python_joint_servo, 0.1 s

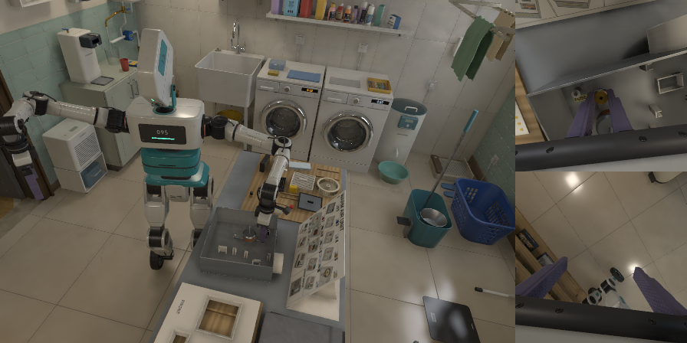R joints 141 59 -127 86 -67 101 -104, 449 -410 269, 0 0 -100, -82 -58 0, 128. L joints 72 74 -74 91 -95 88 92, 443 468 37, 0 0 -100, 97 -25 0, 24. Torso joints 361. Base. Camera 1364 371 1105, -79 4 -61, 0 100 7
right.servo_j([2.465, 1.022, -2.215, 1.499, -1.162, 1.757, -1.819])
right.gripper.move(0.128)
left.servo_j([1.251, 1.288, -1.298, 1.582, -1.657, 1.540, 1.604])
left.gripper.move(0.024)
torso.move(0.361)
base.move(0.000, 0.000, 0.000)

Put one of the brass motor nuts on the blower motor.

right.servo_j([2.462, 1.024, -2.216, 1.504, -1.164, 1.752, -1.817])
left.servo_j([1.239, 1.289, -1.291, 1.581, -1.659, 1.531, 1.113])
left.gripper.move(0.001)
torso.move(0.363)
